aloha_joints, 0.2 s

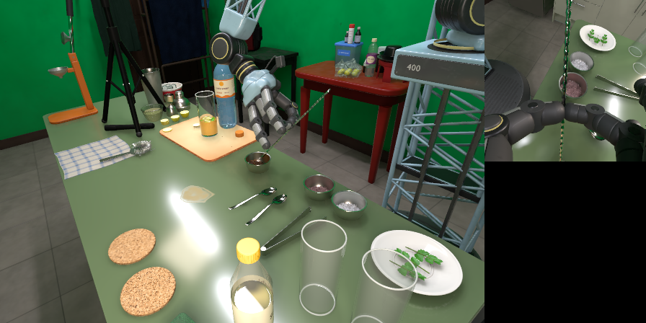R joints 40 45 4 109 32 71 -81, 521 -163 152, -13 78 -62, 94 29 16, 0, tips 0 -12 159, 30 95 176, 0 7 161, -30 95 176. Torso joints 578. Camera 1013 353 475, -47 -72 -51, -82 57 -7
[0.703, 0.791, 0.068, 1.900, 0.562, 1.240, -1.421, 0.00, 0.000, -0.012, 0.159, 0.030, 0.095, 0.176, 0.000, 0.007, 0.161, -0.030, 0.095, 0.176, 0.578]

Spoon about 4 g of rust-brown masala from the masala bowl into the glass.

[0.698, 0.839, 0.067, 1.881, 0.555, 1.213, -1.431, 0.00, 0.000, -0.001, 0.152, 0.030, 0.095, 0.176, 0.000, -0.016, 0.142, -0.030, 0.095, 0.175, 0.578]
